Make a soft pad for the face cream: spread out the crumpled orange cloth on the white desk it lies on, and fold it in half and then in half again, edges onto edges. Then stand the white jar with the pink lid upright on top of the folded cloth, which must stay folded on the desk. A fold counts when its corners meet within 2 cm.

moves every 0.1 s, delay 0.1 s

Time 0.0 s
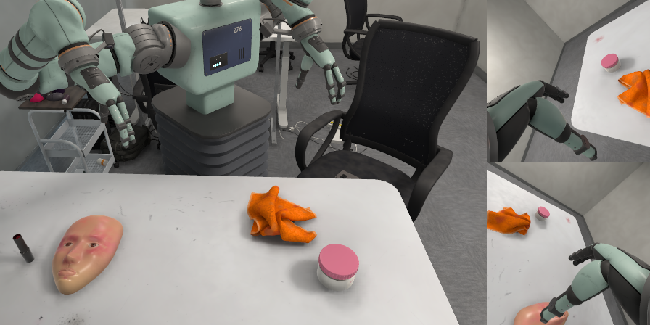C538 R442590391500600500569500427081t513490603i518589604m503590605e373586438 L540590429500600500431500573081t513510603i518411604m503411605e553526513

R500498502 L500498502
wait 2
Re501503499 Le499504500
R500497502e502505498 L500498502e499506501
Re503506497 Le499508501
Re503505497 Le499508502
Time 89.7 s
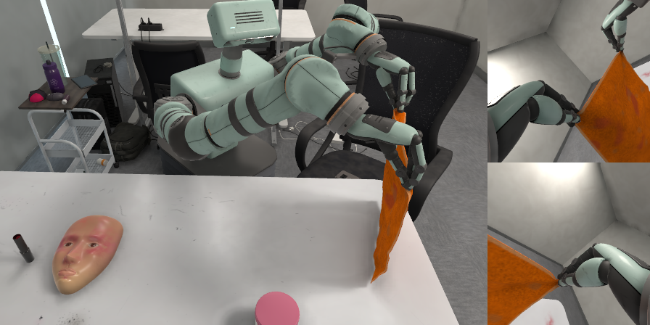C538 R561587352538588473571453448000t512536605i518540605m504541607e473601402 L576587406523588458443547568000t514464605i519456606m504466603e579582508

R500499502
hold
hold
hold
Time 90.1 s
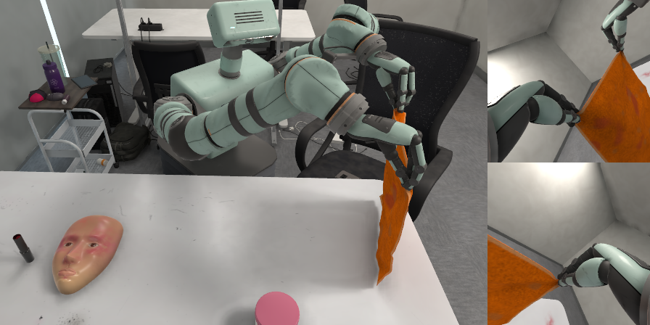C538 R561587352538588473571453448000t512536605i518540605m504541607e473601402 L576587406523588458443547568000t514464605i519456606m504466603e579582508

L500498502
hold
hold
hold
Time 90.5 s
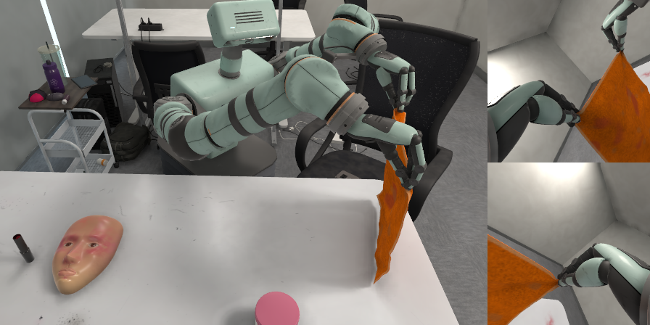C538 R561587352538588473571453448000t512536605i518540605m504541607e473601402 L576587407523588458443547568000t514464605i519456606m504466603e579582508

hold
hold
R492498504501500501500 L492498504501500501500
R482497507501500502500 L482498506502502501500
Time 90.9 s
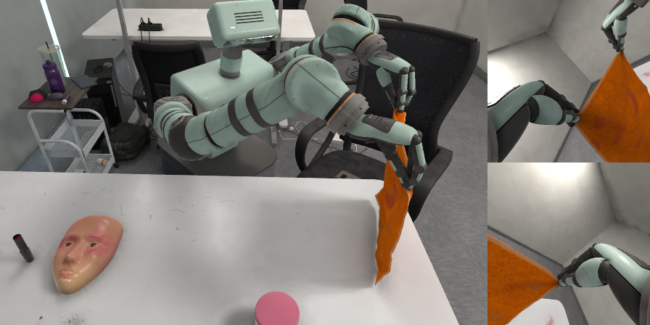C538 R561587352538588473571453448000t512536605i518540605m504541607e473601402 L576587406523588458443547568000t514464605i519456606m504466603e579582508

R469496510502500503500 L469496509504504502500
R458495512504500505500 L459495512505504503500
R451495514505500506500e464495496 L452495513506505503500
R449495514505501506500 L450495514507506504500
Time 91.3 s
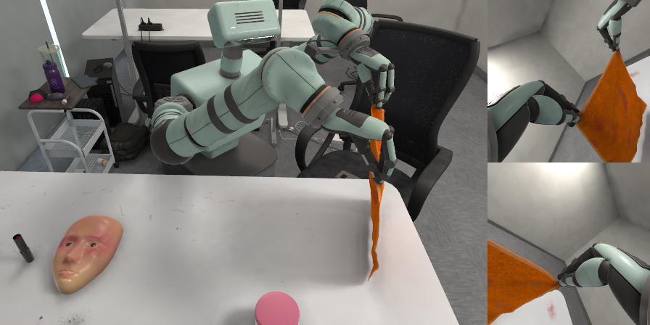C538 R549586355534591475573458446000t512536605i518540605m504541607e463601399 L564586410518591462445541572000t514464605i518456606m504466603e576579508

R449495515505501506500 L449496515507506504500
R450496515505501507500 L450496514506506504500
R450496514505500507500 L451496514506506504500
R450495515506500507500 L450496514507505504500
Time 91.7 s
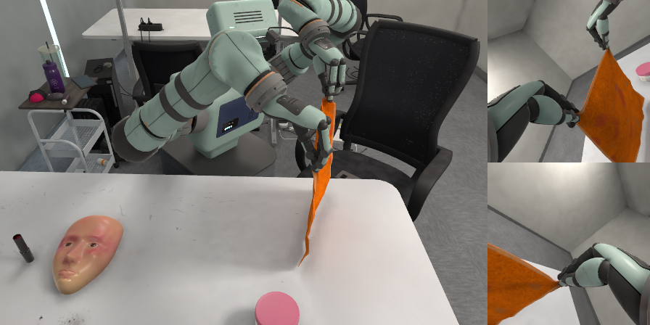C538 R529585360526594480575467443000t512536605i518540605m504541607e445599399 L544585415511594469449532580000t514463605i518456606m504467602e567573506

R450495515505501506500 L450496514507505504500
R451496514504501506500 L452497514506505504500e477497491
R457499513504500505500 L458500513504504503500
R465502512503500503500 L467503511
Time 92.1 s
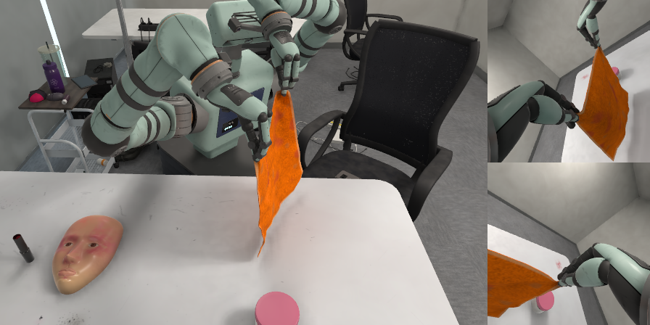C538 R504584366516598487577479440000t512536605i518540605m504541607e430598402 L519584421502598479455520587000t513461605i519455606m504469601e556570503

R479507508 L480507507501501501500i497518492
R494510504 L494511503
R511513498 L512514498
R525514494 L526515495
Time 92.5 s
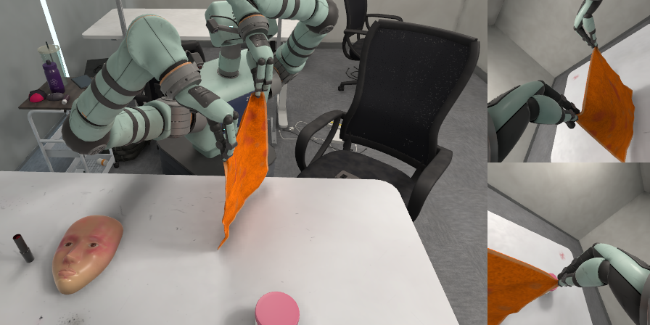C538 R493588369514598489578482440000t512536605i518540605m504541607e420600405 L509588423500598481456517588000t513460604i519456606m504469601e552570502

R535515492 L535516492
R538515491 L538515491
R537517491 L538517491
R536520492 L537520492
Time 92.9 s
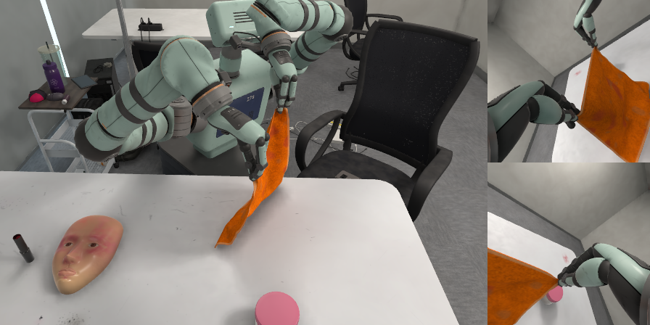C538 R507595365513599490578483440000t512536605i518540605m504541607e429602401 L523595419500598481456517588000t513460604i519456606m504469601e563575502

R535525492 L535525492e527523498
R535530492 L534530492e527526498
R534533492 L534533491e525526499
R533534492500500500500 L533534492e523526499
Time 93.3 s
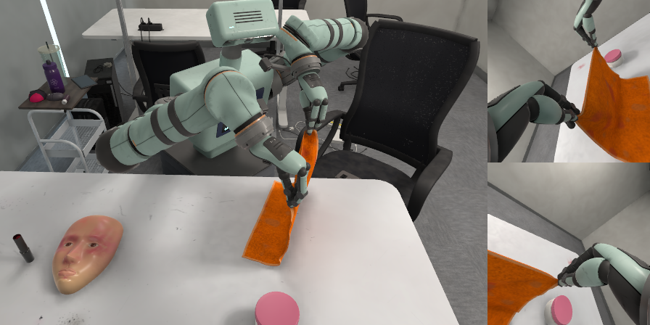C538 R523607361514599490578483440000t512536605i518540605m504541607e439606397 L539607415500598481456517588000t513460604i519456606m504469601e575584502

R531535493 L531535493501498502500
R528535494500500500500 L529535494503496504500
R525535495500500501500 L527535494504495506500
R524534495501500501500 L525534494504494507500
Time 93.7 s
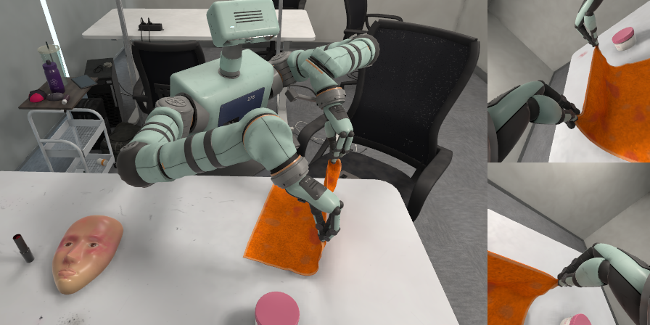C538 R537623357513599490578484440000t512536605i518540605m504541607e448613395 L553623411497599483453514587000t512460604i519456606m504469601e583594502

R523533495 L524533494505494507500
R522530495500500501500 L523530495504495507500
R521524496 L522525496502496505500
R520519497 L521520496501498502500
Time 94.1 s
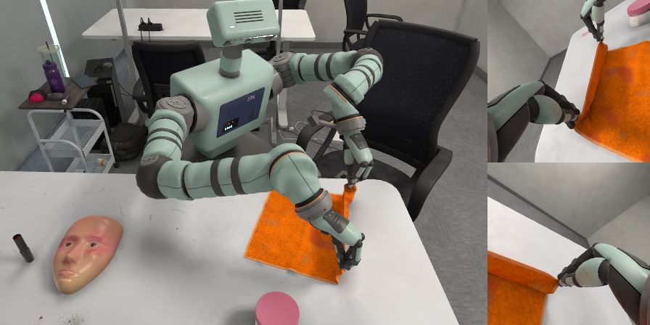C538 R546637354511599492578486439000t512536605i518540605m504541607e457620394 L562637408489599489446503584000t512460604i519456606m504469601e588604501

R519515497 L519515496
R517512497 L517512497
R513508498 L513509498
R508504499 L509505499
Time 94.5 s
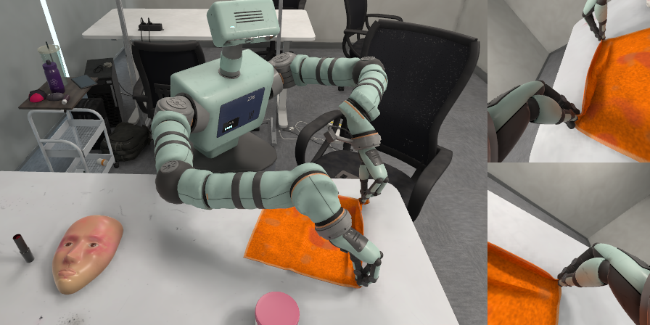C538 R555646352511599492578486439000t512536605i518540605m504541607e466624395 L571646406486599490444500583000t512460604i519456606m504469601e590609501

R503501501
hold
hold
hold
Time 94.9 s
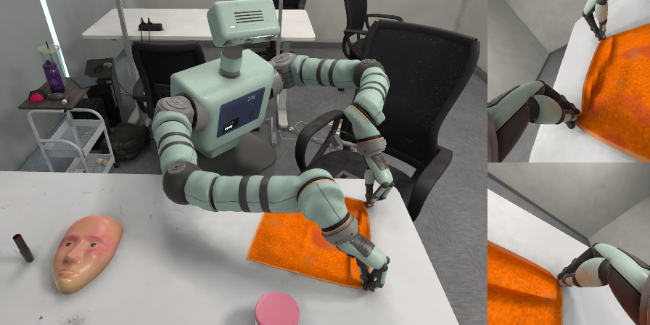C538 R559649351511599492578486439000t512536605i518540605m504541607e468625396 L574649405486599490444500583000t512460604i519456606m504469601e590611501

R503499500 L503500501
R505500499 L505502501
R505501500 L506502501
R503501500 L505501501
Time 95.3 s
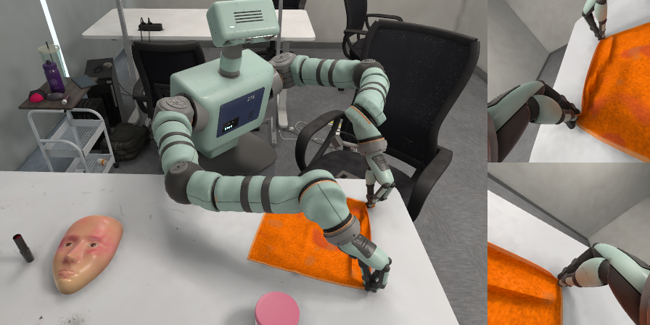C538 R560649350511599492578486439000t512536605i518540605m504541607e470625396 L575649405486599490444500583000t512460604i519456606m504469601e590611501

R502500501
hold
R498496502 L498495502
R495492503 L495491503499500500500
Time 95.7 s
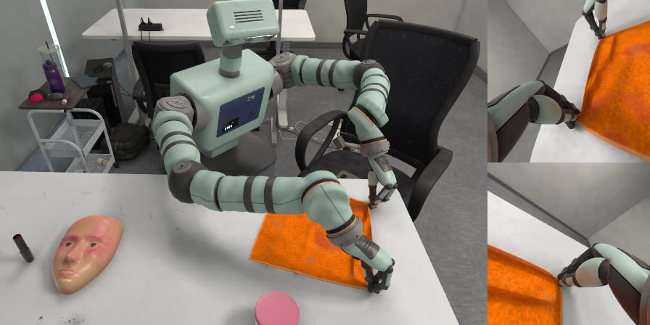C538 R561649350511599491578486439000t512536605i518540605m504541607e471625396 L576650405486599490444500583000t512460604i519456606m504469601e591612501

R491485504499500499500 L491484505498500499500
R487478506499500498500e488490497 L487477506497501498500
R482474508498500498500 L482474508497501498500
R478472509498500497500 L479473509496501498500
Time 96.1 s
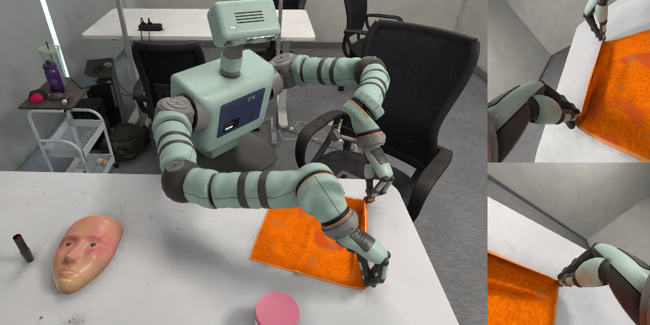C538 R557644351512599491578484440000t512536605i518540605m504541607e466622395 L573644406488598488444504583000t512460604i519456606m504469601e591608502

R474472509498500497500 L475472510495502497500
R471473510498500497500 L471474511494502497500e496489501
R469475511498500497500 L468477512494502496500e495490499
R467479512498500497500 L467480512494502496500
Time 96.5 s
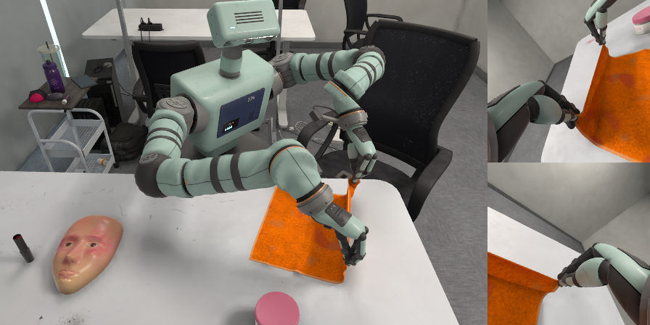C538 R547632354517598487577478440000t512536605i518540605m504541607e453618394 L562633409492598481447512584000t512460604i519456606m504469601e589602503

R464486512497500496500 L465487513493502496500
R463491512497500496500 L464492514493502496500
R464498512498500497500 L464498513494502496500
R465503512498499497500 L467504513494502497500
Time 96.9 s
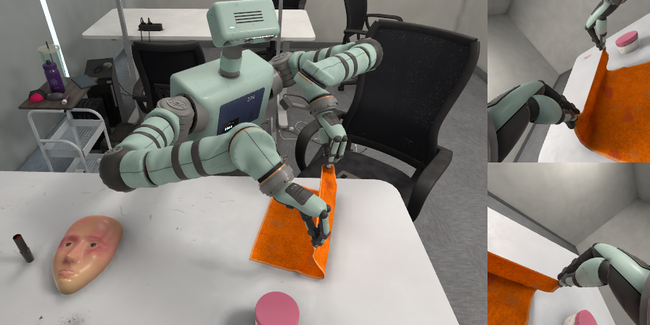C538 R531626359523596482575471441000t512536605i518540605m504541607e435616396 L547627414498596471450524583000t512460604i519456606m504469601e586596503

R469507511498499498500 L471508511495502498500
R474508510499500499500 L475509510497501498500
R481507507500500499500 L481506508498501499500
R487504505500500499500 L488504506498501499500
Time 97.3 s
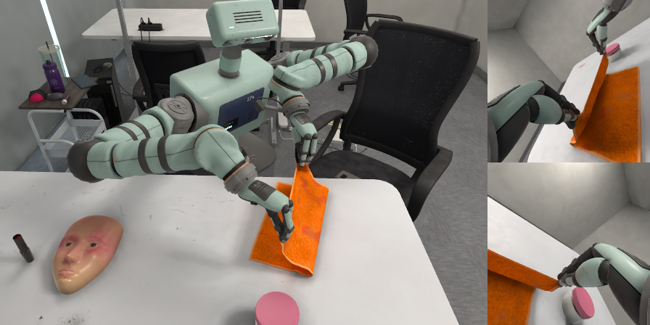C538 R518629363526594479575467442000t512536605i518540605m504541607e419614402 L534630418501593464453533582000t512460604i519457606m504469601e581593500

R494501504 L495502503
L499499502
hold
R500498501
